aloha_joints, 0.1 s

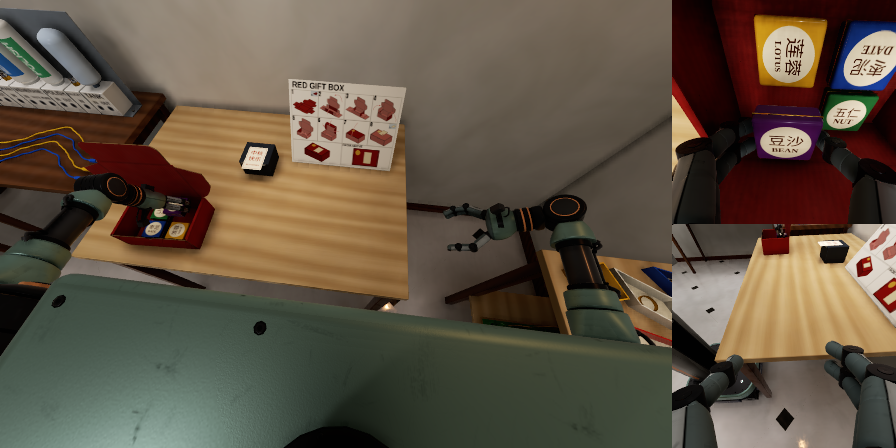R joints 4 41 86 95 -92 -1, 440 -292 152, 2 81 -59, 100 -2 1, 90, tips 0 -54 146, 12 53 147, -12 53 147. L joints -7 61 77 67 -55 -101, 460 607 80, 37 1 -93, -4 100 -1, 61, tips 0 41 145, 12 -36 147, -12 -37 146. Torso joints 756. Base. Camera 116 8 738, 46 5 -89, 12 -99 0
[-0.130, 1.061, 1.347, 1.178, -0.961, -1.769, 0.48, 0.000, 0.041, 0.145, 0.012, -0.036, 0.147, -0.012, -0.037, 0.146, 0.076, 0.714, 1.503, 1.652, -1.600, -0.009, 0.71, 0.000, -0.054, 0.146, 0.012, 0.053, 0.147, -0.012, 0.053, 0.147, 0.756, 0.000, 0.000, 0.000]

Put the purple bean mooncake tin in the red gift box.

[-0.075, 0.962, 1.262, 1.107, -0.954, -1.839, 0.36, 0.000, 0.025, 0.142, 0.012, -0.023, 0.145, -0.012, -0.024, 0.144, 0.076, 0.714, 1.503, 1.653, -1.600, -0.009, 0.72, 0.000, -0.054, 0.145, 0.012, 0.053, 0.147, -0.012, 0.053, 0.147, 0.756, 0.000, 0.000, 0.000]
